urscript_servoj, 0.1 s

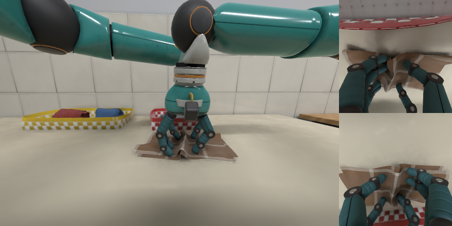R joints 106 50 -73 122 77 -89 10, 428 -50 797, 15 2 -99, 7 100 3, 42, tips 0 -29 144, 12 31 145, -12 30 145. L joints 116 22 -76 67 -85 93 -24, 509 -70 798, -14 4 -99, -7 -100 -3, 32, tips 0 25 145, 12 -25 146, -12 -25 146. Torso joints 358. Base. Head -3 12. Camera 184 -5 933, 98 -5 -21, -5 -100 0
servoj([1.8464, 0.8702, -1.2695, 2.1311, 1.3464, -1.5542, 0.1695]) # right
rq_move(170) # right
set_thumb([0.000, -0.029, 0.144]) # right
set_index([0.012, 0.031, 0.145]) # right
set_middle([-0.012, 0.030, 0.145]) # right
servoj([2.0187, 0.3850, -1.3241, 1.1750, -1.4878, 1.6189, -0.4155]) # left
rq_move(190) # left
set_thumb([0.000, 0.025, 0.145]) # left
set_index([0.012, -0.025, 0.146]) # left
set_middle([-0.012, -0.025, 0.146]) # left
set_torso([0.358])
set_base([0.000, 0.000, 0.0000])
set_head([-0.0505, 0.2103])

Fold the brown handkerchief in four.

servoj([1.8402, 0.8810, -1.2734, 2.1378, 1.3420, -1.5545, 0.1643]) # right
rq_move(204) # right
set_thumb([0.000, -0.020, 0.142]) # right
set_index([0.012, 0.021, 0.144]) # right
set_middle([-0.012, 0.021, 0.144]) # right
servoj([2.0158, 0.3796, -1.3291, 1.1675, -1.4904, 1.6186, -0.4182]) # left
rq_move(186) # left
set_thumb([0.000, 0.027, 0.146]) # left
set_index([0.012, -0.025, 0.147]) # left
set_base([0.000, 0.000, -0.0001])
